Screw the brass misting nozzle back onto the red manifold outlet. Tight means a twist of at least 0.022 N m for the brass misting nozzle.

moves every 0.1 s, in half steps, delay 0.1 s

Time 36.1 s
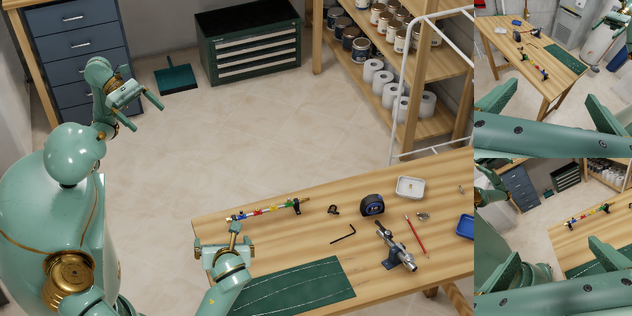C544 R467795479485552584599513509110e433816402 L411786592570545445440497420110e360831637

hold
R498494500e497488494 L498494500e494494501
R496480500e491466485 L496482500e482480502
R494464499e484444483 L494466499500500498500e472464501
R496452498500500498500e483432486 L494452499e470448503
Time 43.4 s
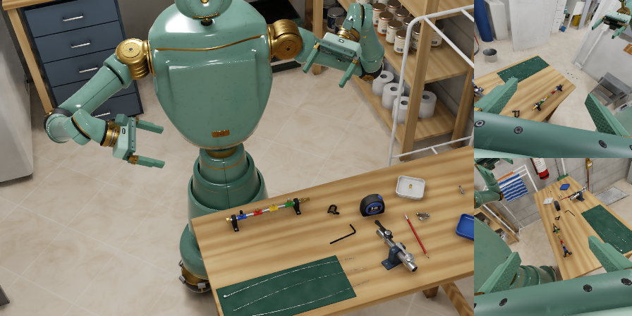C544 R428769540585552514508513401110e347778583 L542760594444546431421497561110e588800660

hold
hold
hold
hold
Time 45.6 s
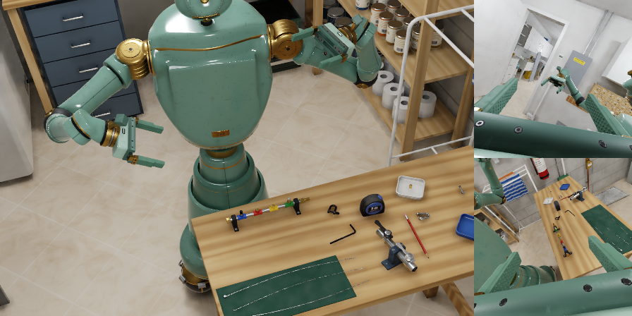C544 R428769540585552514508513401110e347778583 L530732592421480442447475581110e584807658

L548420502491512575500e483526494
L568428496495510579500e481528494
L585440488498508583500e481526494
L601458481502508586500e479526494
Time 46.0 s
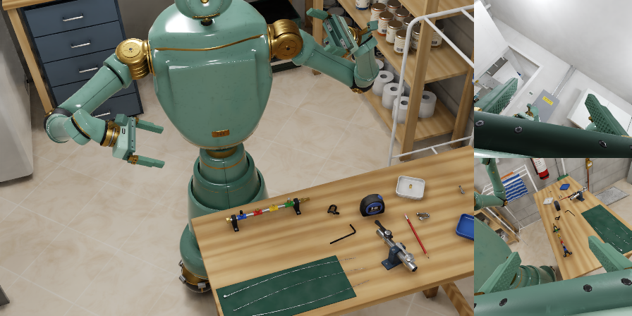C544 R428769540585552514508513401110e347778583 L539715592439439450472458586110e581811657

L614480469508506590500
L623504458514504589500
L624530450518502589500
L619558443522502588500e481522494
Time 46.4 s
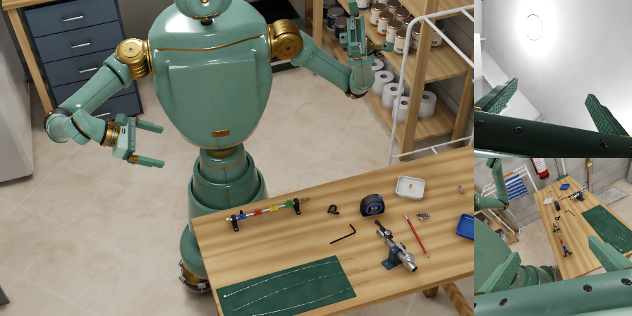C544 R428769540585552514508513401110e347778583 L563710586484416448508446584110e577816656

L611584437528500586500e479522492
L600608434534500583500
L605642436533508595500e482516506
L612668447525512612500e483516510
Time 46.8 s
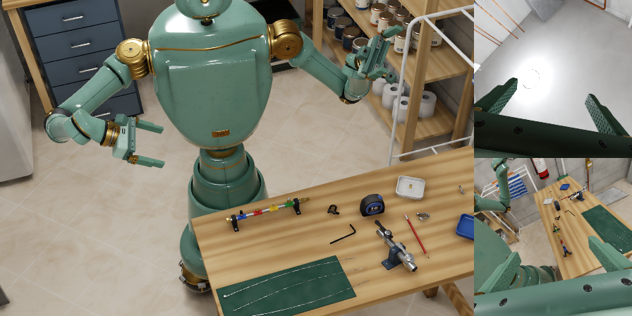C544 R428769540585552514508513401110e347778583 L586727573531433432543447573110e573820655

L607682462517506619500e485514509
L590686478513498617500e487512507
L568686494510492612500e486512505
L545682506510484604500e486512505
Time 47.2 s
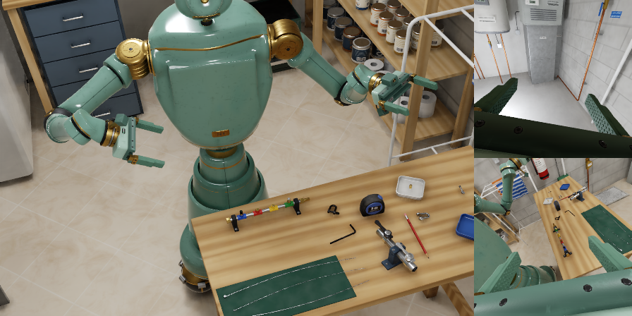C544 R428769540585552514508513401110e347778583 L608764564562484423576490564110e569824657

L528672518511478595500e486510503
L513656527510474585500e488508503
L501642532511472575500e490508503
L491626537514472565500e490508503
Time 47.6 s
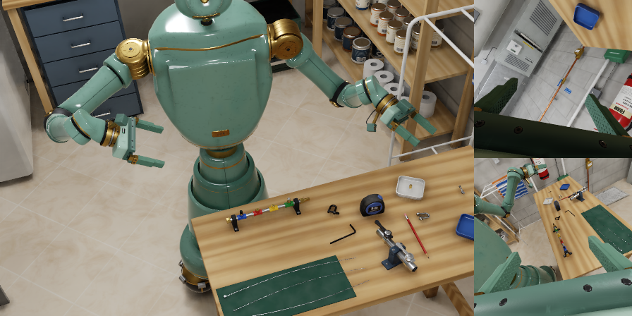C544 R428769540585552514508513401110e347778583 L615800566565535433557536574110e566826659

L488610539513474557500e490508503
L484594540513474549500e492506503
L483578538514476541500e494506501
L483564534513478533500e494504501
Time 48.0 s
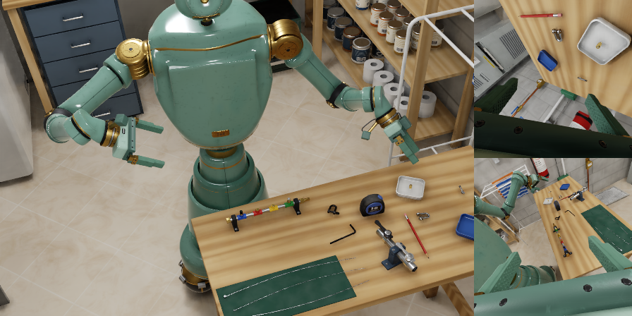C544 R428769540585552514508513401110e347778583 L612825574555567449523546586110e564828660

L484552528510482525500e494504501
L486540523508486519500e494502501
L490528519507490515500e496502500
L493518513505494510500e500500498
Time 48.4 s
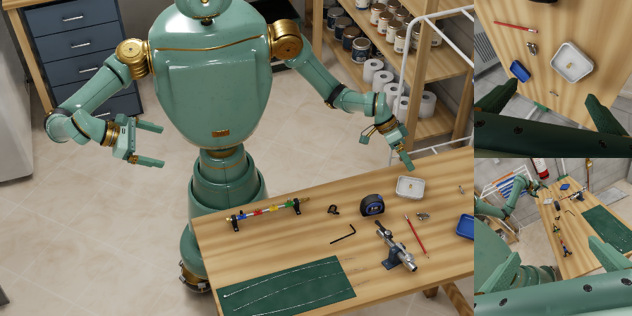C544 R428769540585552514508513401110e347778583 L609837580546580462502542591110e562829660

L497508506503496506500
hold
hold
hold
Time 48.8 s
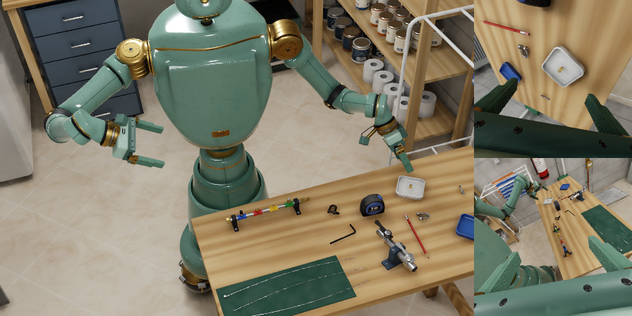C544 R428769540585552514508513401110e347778583 L608839582543583465496540592110e562829660

hold
L504506498505500506460
L508514495509500511460
L511520493516500517460
L511526493518500522460
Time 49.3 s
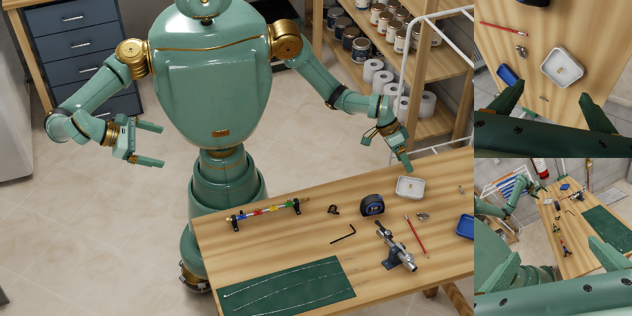C544 R428769540585552514508513401110e347778583 L609841581539586468495537593074e563829658

L513528493520500524461
L515528493521500526500
L515526491521500526500
L513526491521500526500
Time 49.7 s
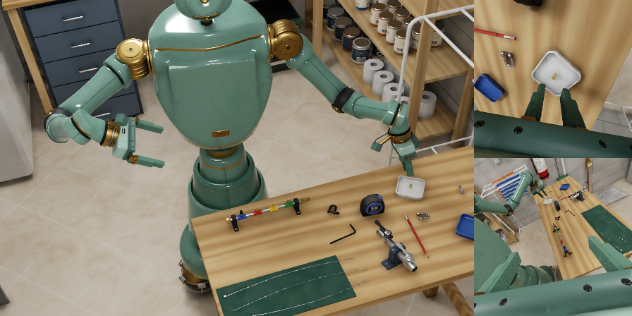C544 R428769540585552514508513401110e347778583 L612847580523595481490522597026e568825648

L513522493520500522500
L512518495516500521500
L510514495511500515500
L506510497509500511500
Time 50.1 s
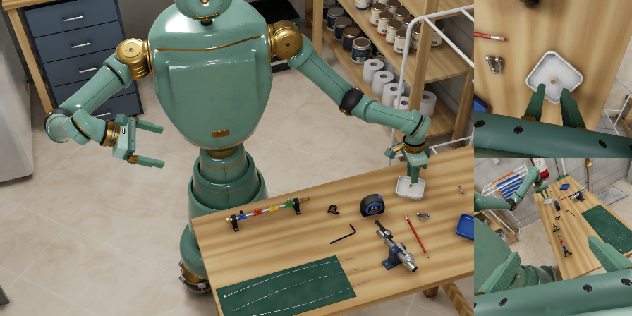C544 R428769540585552514508513401110e347778583 L614852578506600495487505599026e572818638

L502504500
L500500500502500502500
hold
hold
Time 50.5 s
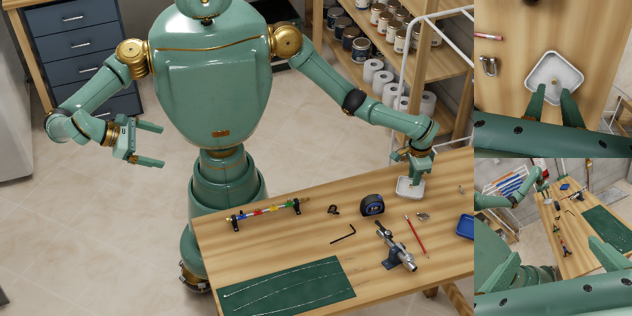C544 R428769540585552514508513401110e347778583 L615854577500600500487500599026e573816634

L496512500
L492524501
L492526501
L496522500
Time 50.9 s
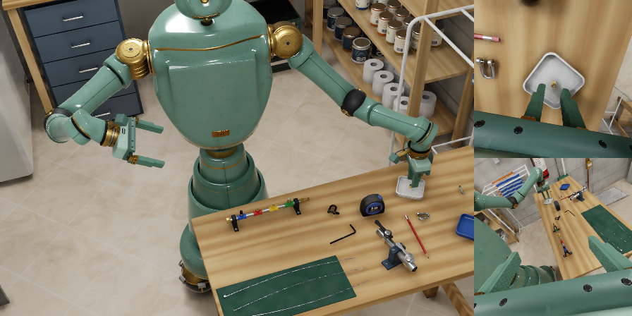C544 R428769540585552514508513401110e347778583 L614856577500600500487500599026e573817634

L498518500
L500514500
L500508500
hold
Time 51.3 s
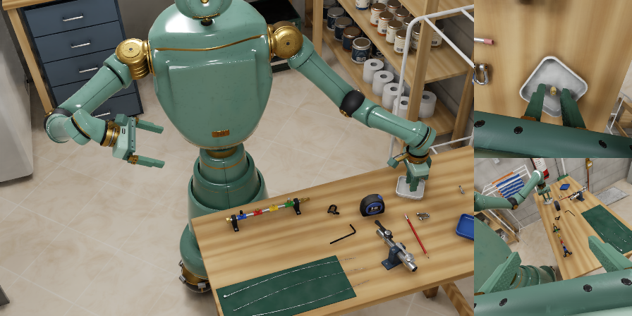C544 R428769540585552514508513401110e347778583 L614861577500600500487500599026e572818635

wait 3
L500498502
hold
L500498502
hold
hold
L500498500498500500474
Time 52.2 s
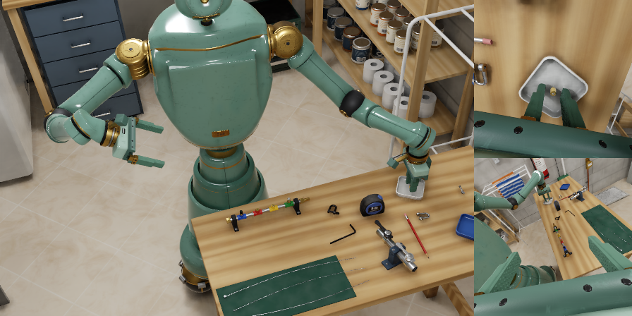C544 R428769540585552514508513401110e347778583 L614861577500600500487500599026e572818635

hold
hold
L500500502
L500488502
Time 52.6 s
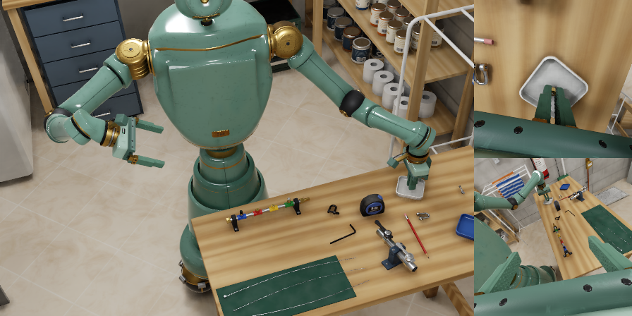C544 R428769540585552514508513401110e347778583 L614861577500600499487501599008e572818635

L500464502
L490442497498504496500
L473434492491508491500e512494525
L453440486487514487500e512500541
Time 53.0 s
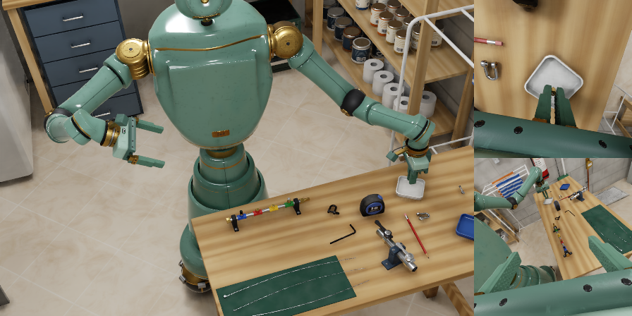C544 R428769540585552514508513401110e347778583 L613852577502600497489503599008e573818636

L438452484482520484500
L430464480480522482500
L430466478478522480500
L430464476478522480500e472528519
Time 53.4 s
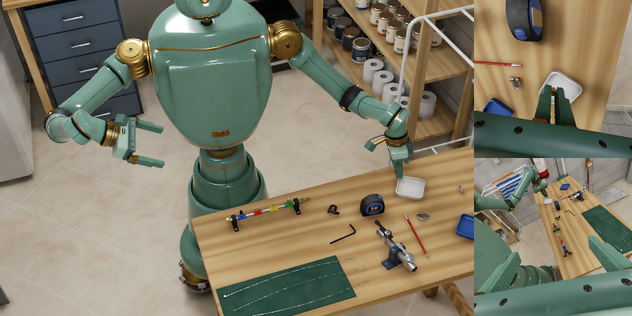C544 R428769540585552514508513401110e347778583 L600842573515597483504516599008e573820644

L430464478478522480500e469528513
L424466477478524482500e471526509
L415468476480526482500e474522504
L405472475485528485500e476518498
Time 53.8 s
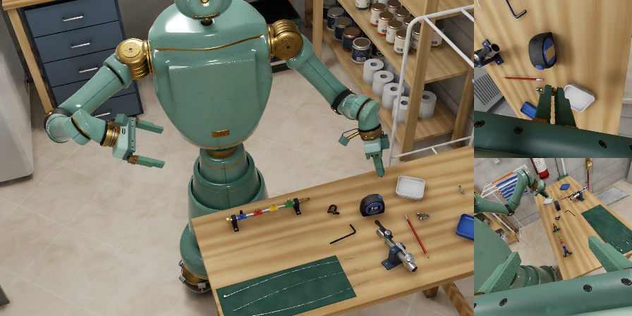C544 R428769540585552514508513401110e347778583 L584835568525590465524530592008e567826647

L397480475489530491500e477514488
L393488476494532497500e478512480
L391494476498532498500e477512472
L389500476500534500500e477510464
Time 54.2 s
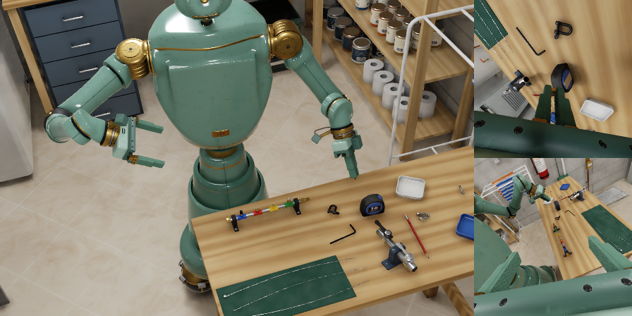C544 R428769540584552514508513401110e347778583 L562831563522586453545533583008e562829645

L389500476502534502500e474508458
L389502478506532501500e475502450
L388502480510532501500e501480442
L392508482516532503500e528458431
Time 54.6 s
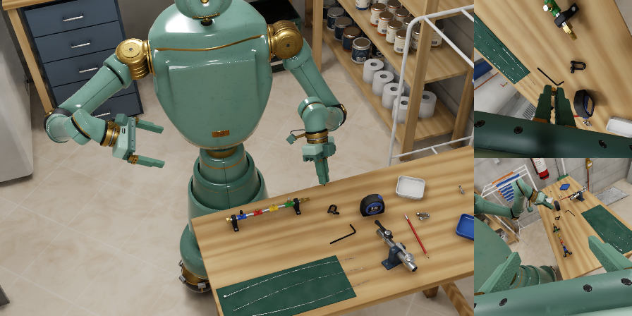C544 R428769540584552514508513401110e347778583 L538831558511587452564531570008e556830636

L402512485522530502500e537440420
L411514488526528500500e526436413
L415514492530526499500e508438413
L419514493530524499500e490442417
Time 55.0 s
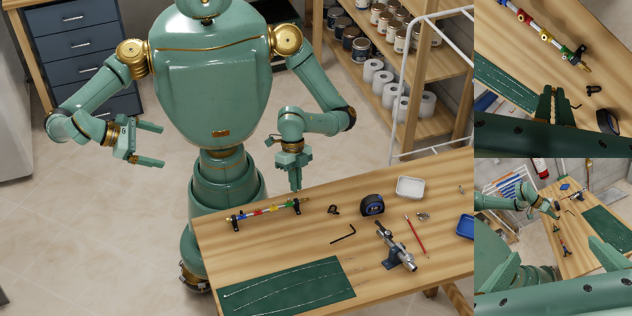C544 R428769540584552514508513401110e347778583 L518834555503594465578520559008e561820620

L421512491530524499500e479444422
L427510493528522499500e471448428
L435508492524520500500e462462439
L443508493520516500500
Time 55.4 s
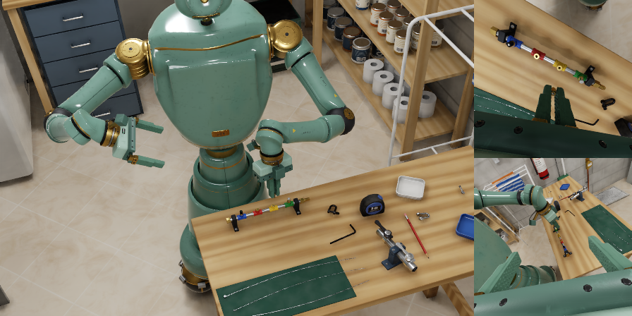C544 R428769540585552514508513401110e347778583 L501837553500599485587507548008e557808603

L449506495518514500500
L459504496514512501500
L470502497510510499500
L482502500506506499500
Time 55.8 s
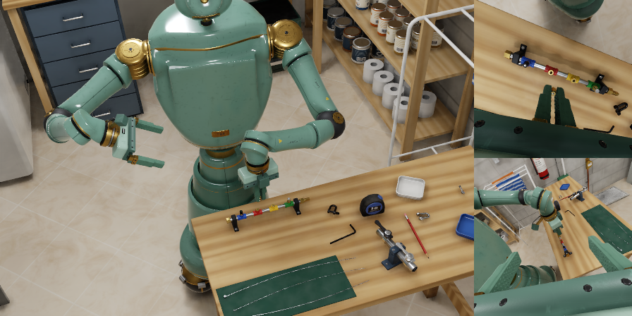C544 R428769540585552514508513401110e347778583 L491838552499600498592501539008e548804594

L492500501
hold
hold
hold
L500514502
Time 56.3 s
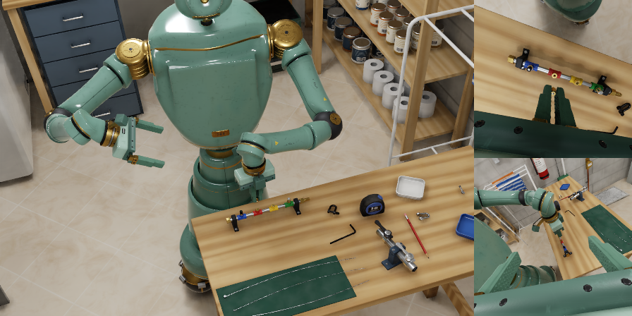C544 R428769540585552514508513401110e347778583 L489838552500600499593501538008e546803593

L499528506e493526515
L499532508e492530517
L501528506500498500500e493526515
L500524504
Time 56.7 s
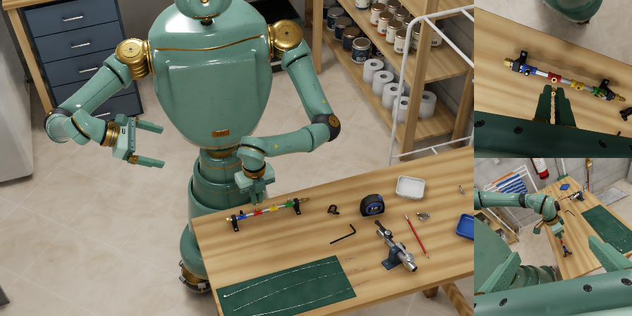C544 R428769540585552514508513401110e347778583 L489843553500600500593500538008e545807595

L500522502500500500500
L500518502
L500512502
L500506500
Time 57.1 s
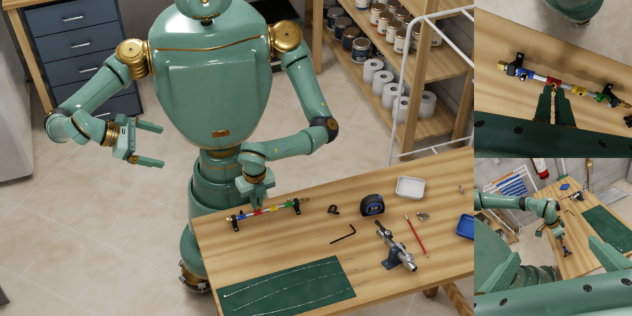C544 R428769540585552514508513401110e347778583 L489848553500600500592500538008e544811597

hold
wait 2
L500500502
hold
L500502502
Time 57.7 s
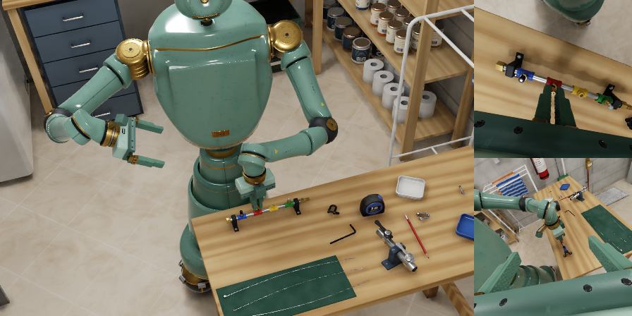C544 R428769540585552514508513401110e347778583 L489849553500600500592500538008e543812598

L500504502
hold
L500502502
hold
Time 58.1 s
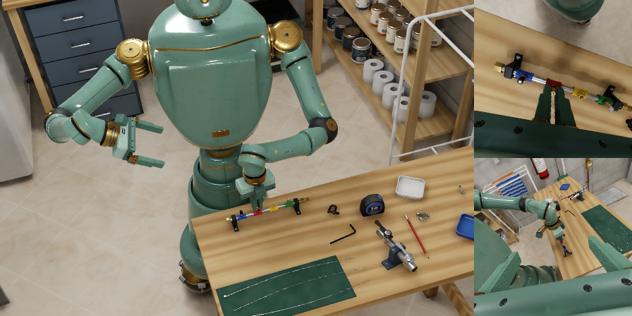C544 R428769540585552514508513401110e347778583 L489850553500600500592500538008e543812598

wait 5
L500498500502544500500
L500498500502586500500e488510505
L500498500500604500500
L500498500500606500500e500502500
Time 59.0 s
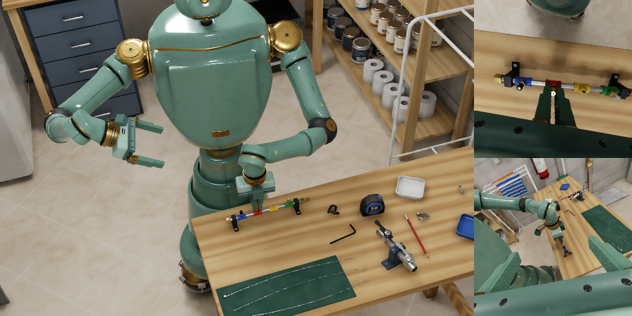C544 R428769540585552514508513401110e347778583 L489850553500600501600500508008e542813599

L500498500500606498500
L500498500500606498500e502496498
L502498500500606498500
L502498500500606498500
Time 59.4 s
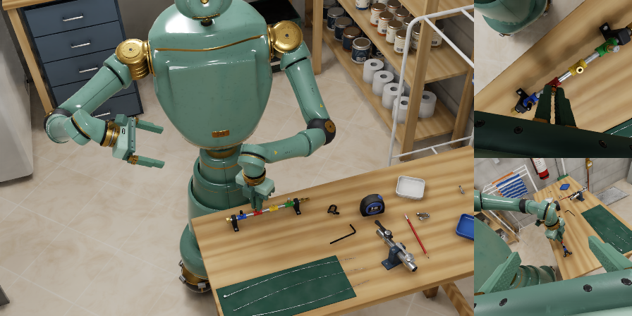C544 R428769540585552514508513401110e347778583 L489850553500600500577500436008e542814599

L502500500502606498500e504496496
L502500500500606498500
L502500500500606500500
L502500498500606498500e502496500
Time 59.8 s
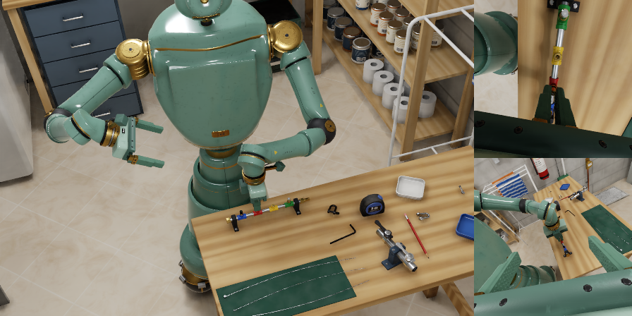C544 R428769540585552514508513401110e347778583 L489850553500600500509500400008e542814599

L502500498500604498500
L502500498500604498500
L502500498500606498500e502500500
L502500498500606500500
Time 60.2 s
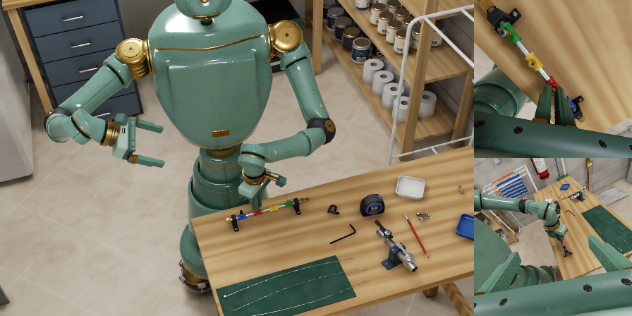C544 R428769540585552514508513401110e347778583 L489850554500600500436500423008e542814599

L502500496500606500500
L502500496500606500500e500500500
L502500496498606500500
L502500496498606500500
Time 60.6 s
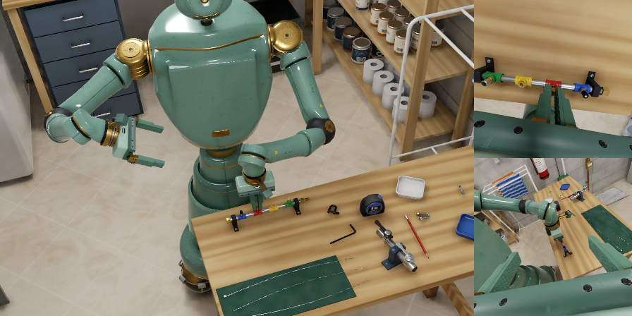C544 R428769540585552514508513401110e347778583 L489850554499600501400500490008e542814599

L500500496500606498500e500498498
L500500496500606498500
L500500496500606500500e502498498
L500500496500604500500
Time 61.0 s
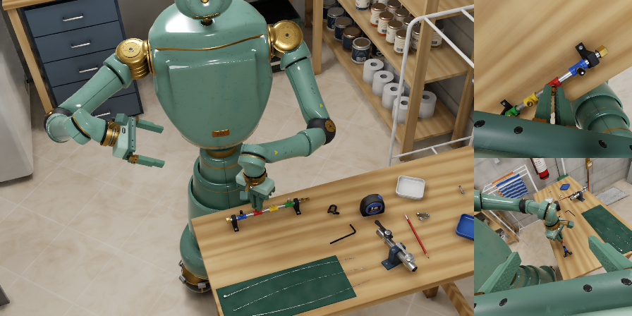C544 R428769540585552514508513401110e347778583 L489850554500600501423500564008e542814599

L500500496498604500500
L498500498498598500500
L498500498500564500500
L498500498500524500500
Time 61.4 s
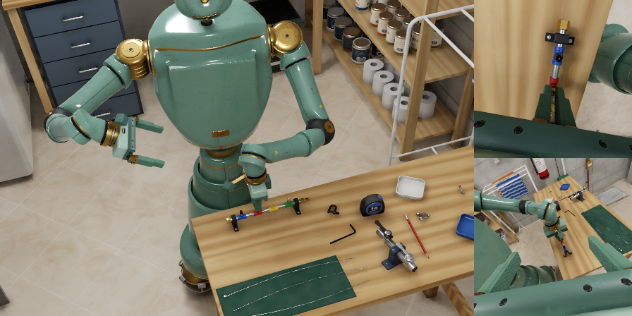C544 R428769540585552514508513401110e347778583 L489850554500600500487500599008e541816600

hold
hold
L500500500500500500500
hold
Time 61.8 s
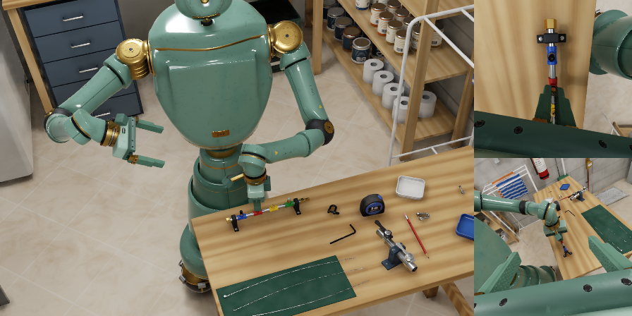C544 R428769540585552514508513401110e347778583 L489850554500600500498500600008e541816600

hold
hold
L500500500500500500500
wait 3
L500500500498452500514
L498500498498406500509
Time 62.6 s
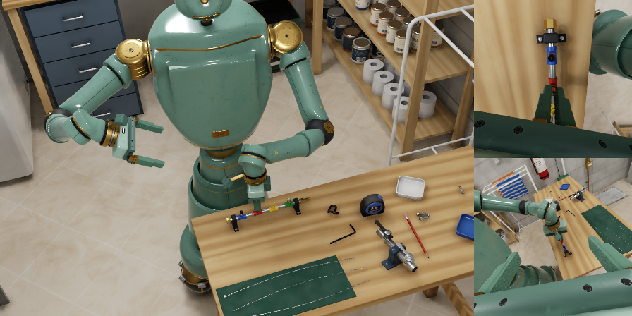C544 R428769540585552514508513401110e347778583 L489850554500600500499500600008e541816600

L500498498498388500500e511482489
L500498502500386500500
L500500504500386500500
L500500502500388500500e509484491
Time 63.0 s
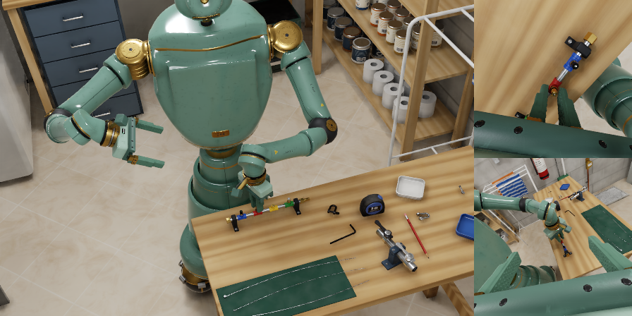C544 R428769540585552514508513401110e347778583 L489850553500600500431500572017e544812598

L500500500498388500500
L500498500498388498500
L500498502500388498500e507484491
L500498502500386500500
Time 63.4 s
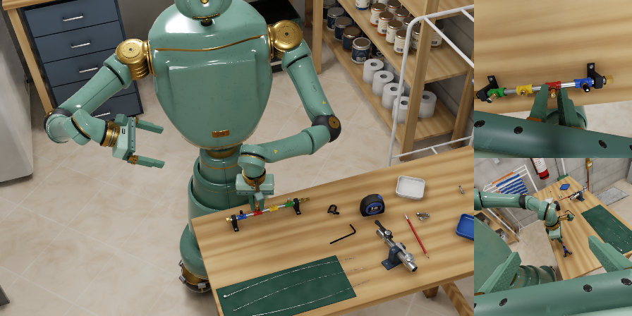C544 R428769540585552514508513401110e347778583 L489850553501600500400501498017e546808596

L500500502498386500500
L502500500498388500500
L502500502500388500500e506486495
L500498502500386500500
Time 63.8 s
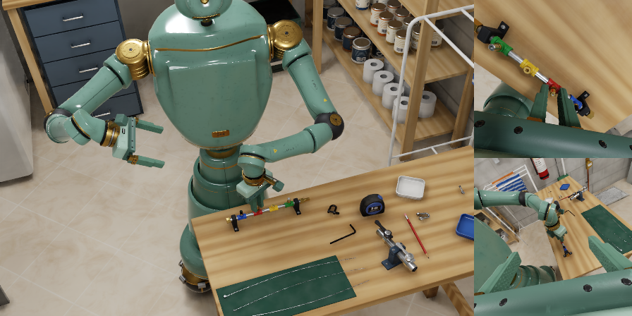C544 R428769540585552514508513401110e347778583 L489850553501600501435501424017e548805594

L498498502498386500500
L500500500498388500500
L500500500500388500500e505488493
L500498502500388500500
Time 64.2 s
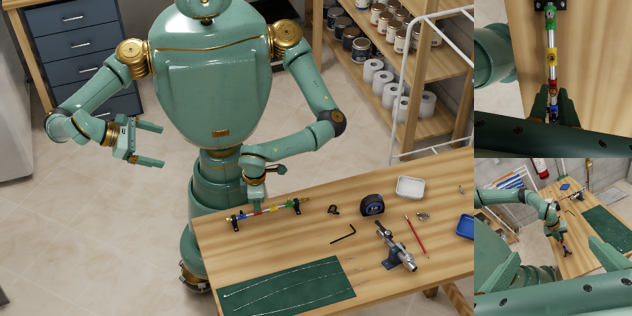C544 R428769540585552514508513401110e347778583 L489850553500600501512501401017e549801593

L500498502500388498500
L500498502500386500500e506486495
L500500502498386500500
L500500502498388500500
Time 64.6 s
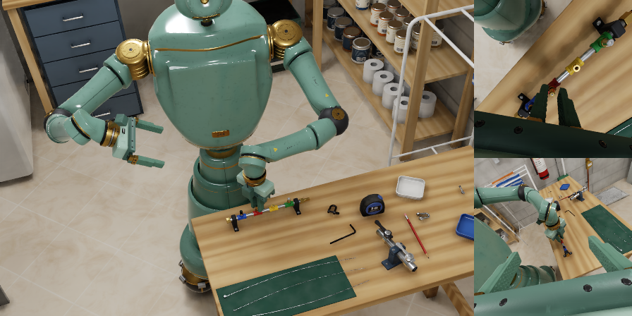C544 R428769540585552514508513401110e347778583 L489850553500600501582501443017e550798591

L500498500498388500500
L500498500500386500500e504486496
L502500500500386500500
L502500502500396500500
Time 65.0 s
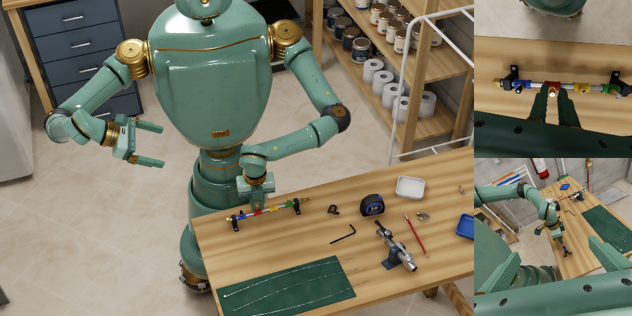C544 R428769540585552514508513401110e347778583 L489850553499600500597501522017e551795590

L500498500498434500500
hold
L500500502500496500500
hold
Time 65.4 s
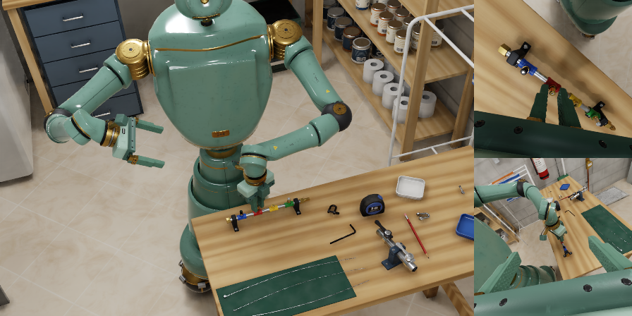C544 R428769540585552514508513401110e347778583 L489850553499600500575501567017e552792590

hold
L500498500500548500483
L498498500500594500500e494518505
L500500502500612500500
